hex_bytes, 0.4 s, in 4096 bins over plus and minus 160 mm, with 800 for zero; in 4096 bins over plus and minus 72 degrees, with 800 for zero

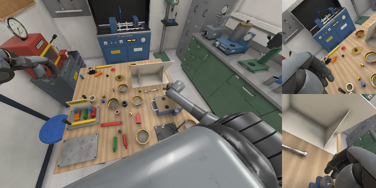R 249 686 522, -1 100 0, 13 1 99, 36, tips 17 21 124, 26 73 125, 6 73 125, -13 40 66. L -388 301 304, 0 100 1, 13 1 -99, 26, tips 16 -25 124, 25 -68 124, 6 -68 125, -13 -40 67. Base. Head -22 54. Camera 1646, 0 81 59, 100 0 0

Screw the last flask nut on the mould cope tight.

8297F37FF7FD7FE42AA1C800800800800800800800800800800800800800800800800800800B98800800800800800800800800800800800800800800800800800
